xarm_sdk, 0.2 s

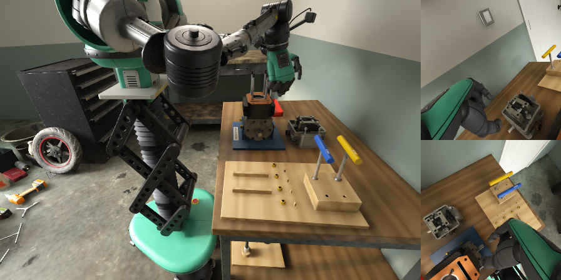R 465 -55 1039, -8 63 -77, 35 -71 -61, 22, tips 16 21 128, 16 71 128, 6 44 71, -10 40 63, -21 39 57. L 572 177 1008, 21 -32 -92, -84 42 -34, 28, tips 15 -18 124, 15 -79 126, 6 -43 74, -10 -40 66, -21 -39 59. Base. Camera 313 -736 1242, -11 85 -51, 99 9 -6
right.set_servo_cartesian([464.8, -54.8, 1039.3, -141.5, -9.5, 18.8])
right.set_gripper_position(191)
right.move_thumb(15.7, 20.9, 127.6)
right.move_index(16.4, 71.3, 128.4)
right.move_middle(6.1, 43.6, 70.9)
right.move_ring(-9.8, 40.0, 63.2)
right.move_little(-21.2, 39.2, 56.9)
left.set_servo_cartesian([571.5, 176.5, 1007.8, -160.0, -10.4, -120.1])
left.set_gripper_position(251)
left.move_thumb(14.8, -17.8, 124.3)
left.move_index(14.8, -78.9, 125.5)
left.move_middle(6.1, -43.5, 74.2)
left.move_ring(-10.2, -40.1, 66.1)
left.move_little(-21.1, -39.5, 59.2)
base.move(0.0, 0.0, 0.0)

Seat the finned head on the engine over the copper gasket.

right.set_servo_cartesian([488.7, -63.6, 1034.5, -147.3, -14.7, 31.4])
right.set_gripper_position(437)
right.move_thumb(14.7, 3.4, 125.0)
right.move_index(14.8, 89.3, 125.8)
right.move_middle(6.1, 43.6, 73.5)
right.move_ring(-9.8, 40.0, 65.2)
right.move_little(-21.1, 39.2, 59.0)
left.set_servo_cartesian([587.1, 181.8, 994.5, -167.5, -12.3, -107.7])
left.set_gripper_position(135)
left.move_thumb(14.8, -26.2, 124.3)
left.move_index(14.8, -66.8, 125.6)
left.move_middle(6.1, -43.7, 74.2)
left.move_ring(-10.2, -40.2, 65.7)
left.move_little(-21.5, -39.4, 58.6)
base.move(0.1, 0.1, 0.0)
